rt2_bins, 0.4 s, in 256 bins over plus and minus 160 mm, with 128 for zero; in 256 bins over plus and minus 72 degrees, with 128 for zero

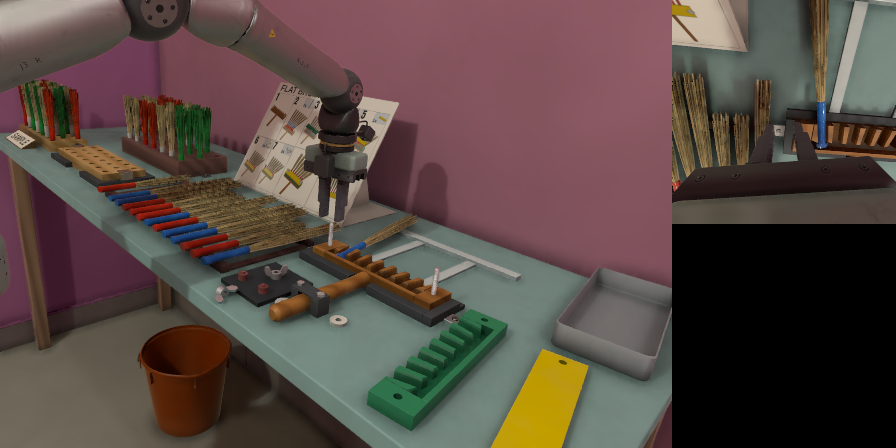R 624 360 74, 0 0 -100, 74 -67 0, 25. Camera 513 -521 373, 13 93 -34, 99 -11 8

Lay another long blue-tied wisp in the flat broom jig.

0 63 167 129 128 128 124 196
